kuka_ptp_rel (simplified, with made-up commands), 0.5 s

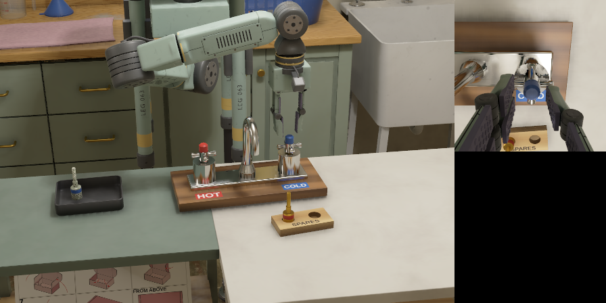R joints 33 109 -66 115 -62 102 85, 563 191 152, 0 0 -100, -7 100 0, 34. Torso joints 596. Camera 2087 -123 838, -89 10 -44, 12 99 -2

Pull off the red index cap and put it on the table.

PTP_REL {A1 14.03, A2 -1.29, A3 11.31, A4 12.55, A5 8.80, A6 2.29, A7 1.92}
